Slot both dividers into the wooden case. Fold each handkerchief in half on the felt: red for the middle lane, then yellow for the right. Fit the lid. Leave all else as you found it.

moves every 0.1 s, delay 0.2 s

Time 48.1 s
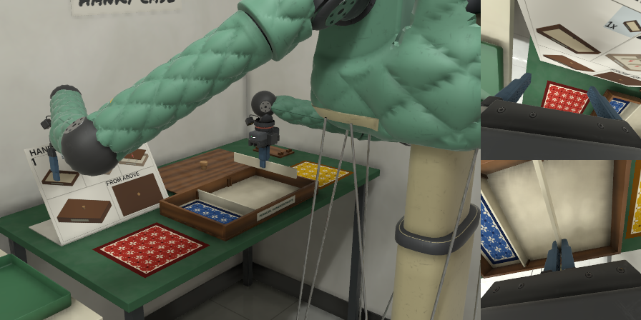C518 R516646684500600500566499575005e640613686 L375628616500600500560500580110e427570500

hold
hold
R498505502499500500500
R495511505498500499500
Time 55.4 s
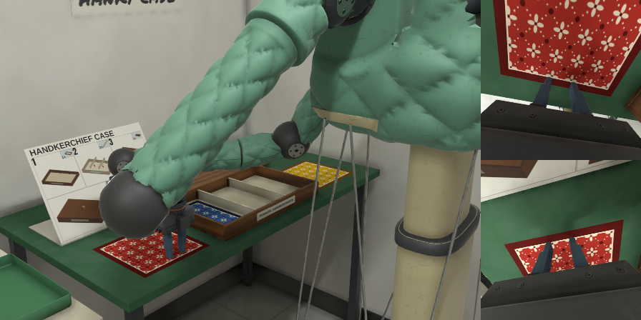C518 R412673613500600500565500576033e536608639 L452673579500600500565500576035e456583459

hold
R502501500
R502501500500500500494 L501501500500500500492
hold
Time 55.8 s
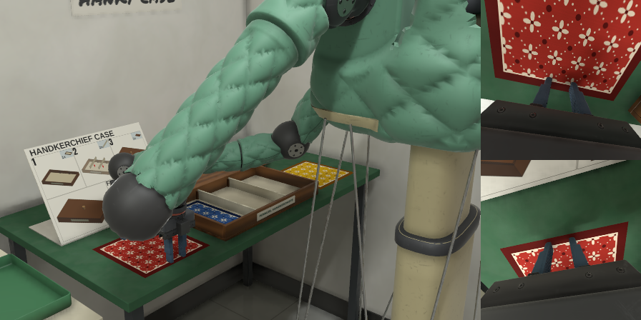C518 R412676613500600500565500576033e536608639 L452676579500600500565500576035e456584459

hold
hold
hold
hold
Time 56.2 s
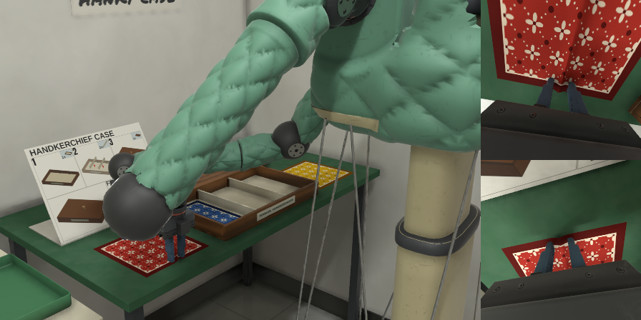C518 R412676613500600500565500576028e536608639 L452676579500600500565500576027e456584459

R502501500500500500490 L501501500500500500490
R502501500500500500490 L501501500500500500490
R502501500500500500496 L501501500500500500496
hold
hold
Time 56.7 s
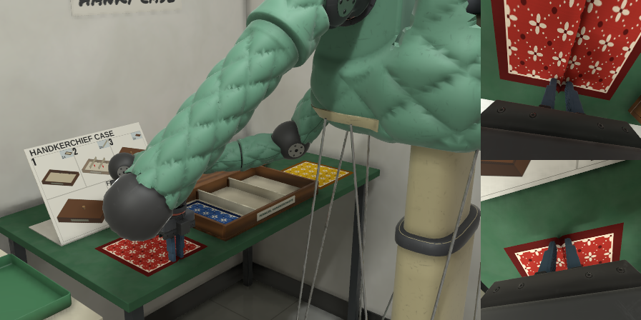C518 R412676613500600500565500576018e536608639 L452676579500600500565500576018e456584459

L501501500500500500497
R502501500500500500493 L501501500500500500493
R502501500500500500493 L501501499500500500494
R502501500500500500495
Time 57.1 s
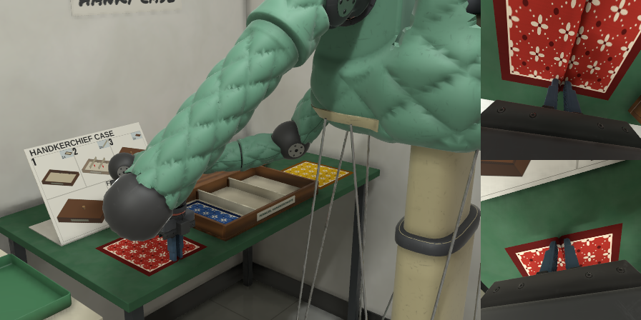C518 R412676613500600500565500576014e536608639 L452676579500600500565500576012e456584459

L501501500500500500495
hold
hold
hold
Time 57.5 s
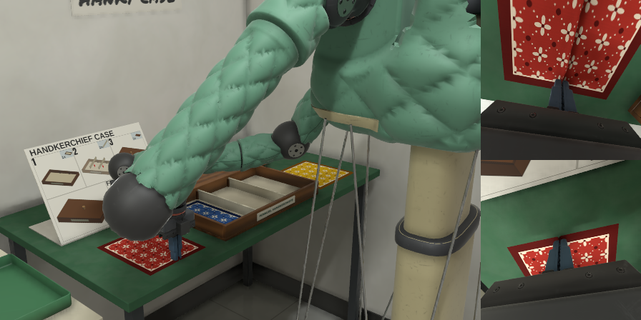C518 R412676613500600500565500576002e536608639 L452676579500600500565500576002e456584459

hold
R502492501 L501491499
R502482501 L501481499e493491498
R501471500 L501471500e491488497
R502467500 L502468501e491489497
R502465500 L502466500e492489497
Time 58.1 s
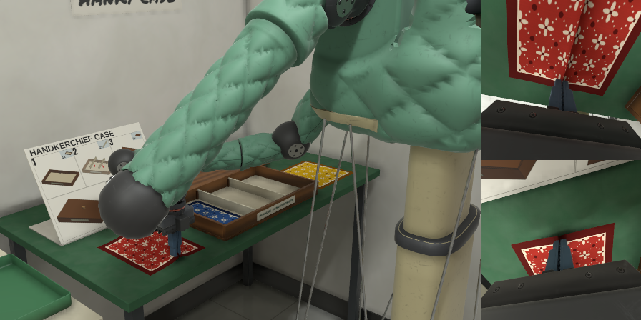C518 R412672613500600500565500576002e536609639 L451672579500600500565500576002e455582458

R502466500 L502466500e492489497
R500465500 L501465501e492489498
R501467500 L501467500e492489498
R501472500 L501473500e492490499
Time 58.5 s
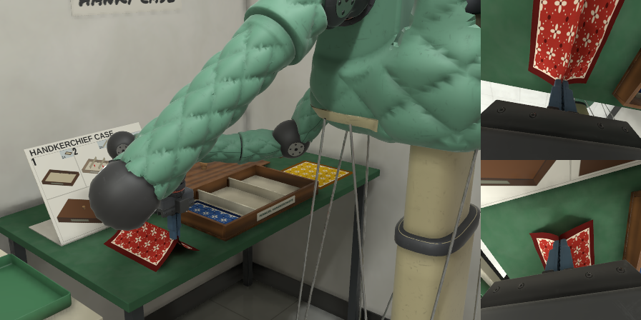C518 R412659613500600500565500576002e537608641 L452658579500600500565500576002e452578456

R502478501 L502479501e495494500
R505492505 L506492506e499504506
R510506511 L510507510e502512511
R516516516 L516517516
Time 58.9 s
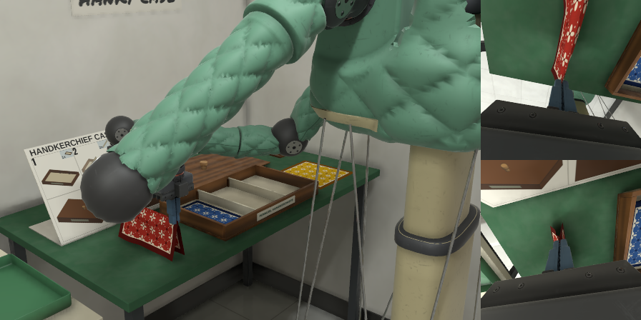C518 R412649613500600500565500576002e535607643 L452649579500600500565500576002e450574455

R519519520 L518519520
R521522521 L521521522
R520522521 L520522521
R518523520 L518523519
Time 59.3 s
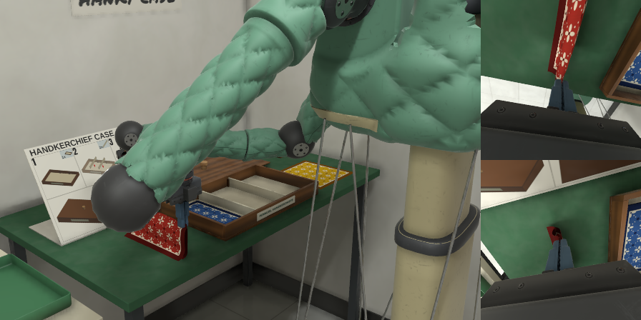C518 R417654619500600500565500576002e541610647 L457654585500600500565500576002e452581461

R516524517 L517524517
R514525514 L514524514
R512524513e506502507 L512524512
R511523512 L511523511
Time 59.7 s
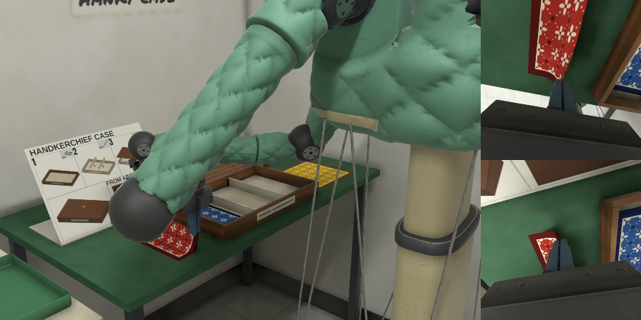C518 R425666627500600500565500576002e549614650 L464666594500600500565500576002e456590469

R509518509500500500516 L510520509500500501516
R507511505 L506511505
L503502502
hold
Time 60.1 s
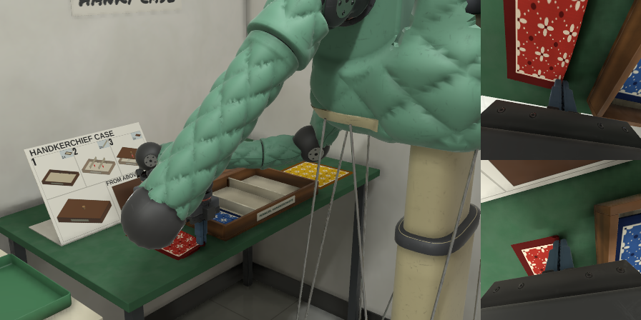C518 R428675632500600500566500576006e553616653 L468675598500600500565500576006e460596474

R501496500500500500505 L501497500500500500505
R502488501 L501488501
R502479502500500500503 L502478502500500500503
R503474502 L503474502
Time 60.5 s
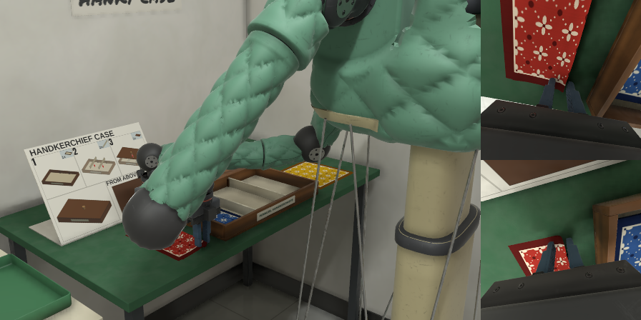C518 R429675632500600500566500576023e554616653 L468675598500600500565500576023e460597475

R502476501 L503477501e492494501
R502484501 L502485501e493495502
hold
hold
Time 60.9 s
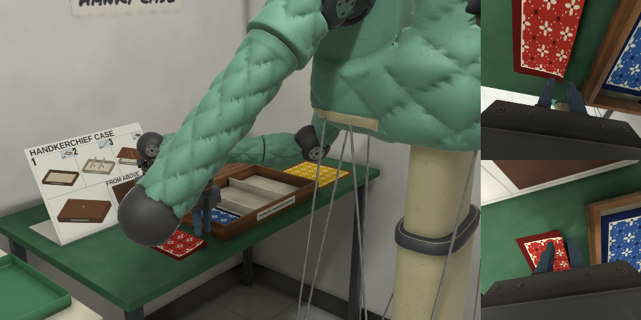C518 R429666633500600500565500576026e554616655 L469665599500600500565500576026e458595475

L501499500
R501500500 L501500500
R502506500 L501506500
R502512500 L501513500
R502517500 L502517501
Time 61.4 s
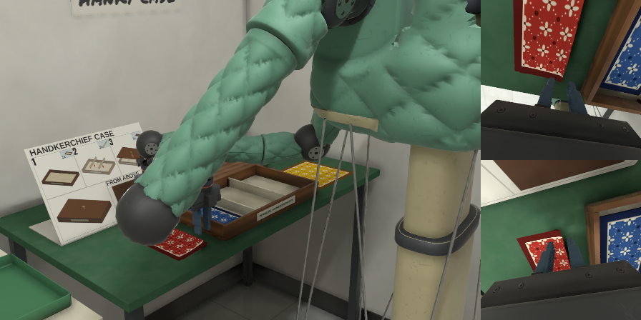C518 R429666633500600500565500576026e554615655 L469665599500600500565500576026e457594475

R501517500499499501500 L502518501
R501515500 L502515500
R501512501500500501500 L501512500
R501505500 L501507500
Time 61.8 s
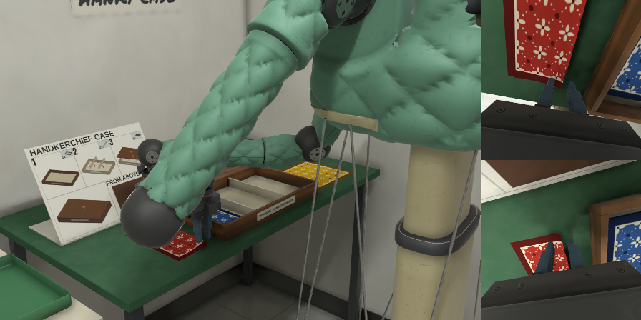C518 R429673633500600500565500576026e555616654 L469673599500600500565500576026e459596476

hold
hold
R501498500500500500487 L501498500500500500487
hold
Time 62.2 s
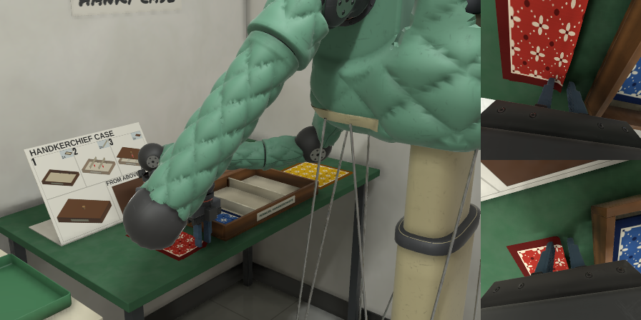C518 R429675633500600500565500576026e555616653 L469676599500600500565500576026e460597476

hold
R502499501
R502499501500500500487 L501499500500500500494
L501499500500500500494
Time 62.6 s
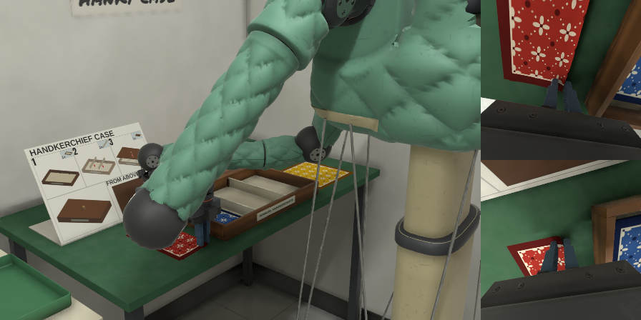C518 R429675633500600500565500576013e555616653 L469675599500600500565500576013e460597476

L501498500500500500495
hold
hold
L502499500
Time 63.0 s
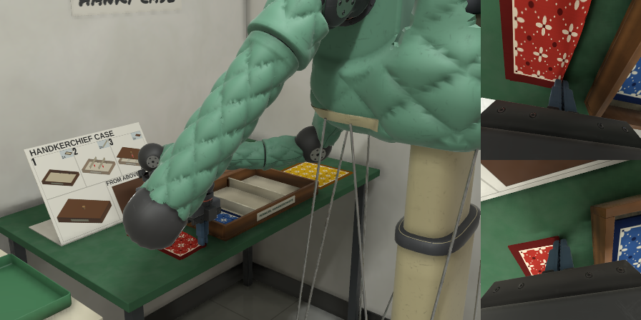C518 R430675633500600500565500576002e555616653 L469675599500600500565500576002e460597476

R501498500
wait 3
R499487498 L499487498
R497475496 L497475496
R496464494e487493503 L496464494
R496459493e487492504 L496460494
